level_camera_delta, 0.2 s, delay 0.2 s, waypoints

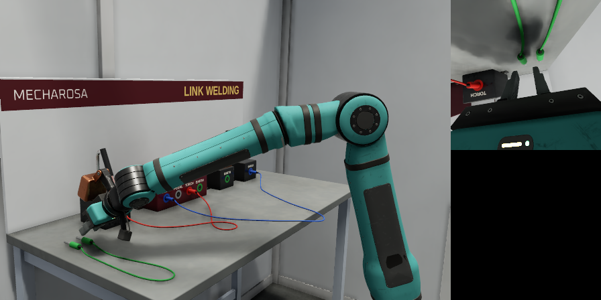R -352 403 1059, -64 64 43, -55 0 -83, 30. Base. Camera 452, 0 17 99, 100 -2 0

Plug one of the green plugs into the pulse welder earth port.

R495515505500500500496 B500500500
